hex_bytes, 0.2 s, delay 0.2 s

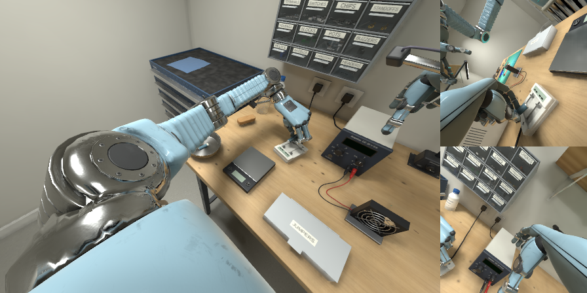R 414 211 286, 0 100 0, 73 0 68, 108, tips 16 23 126, 25 155 127, 7 155 127, -11 156 122, -28 156 103. L 303 415 425, 33 93 14, -48 4 88, 8, tips 16 -75 126, 25 -99 128, 7 -99 128, -10 -65 58, -22 -63 51. Camera 485, 0 75 66, 100 0 0

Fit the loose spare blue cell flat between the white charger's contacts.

80080080080080080000080080080080080080080080080080080080080080080083A8018957EE80E843FFF800800800800800800800800800800800800800800800
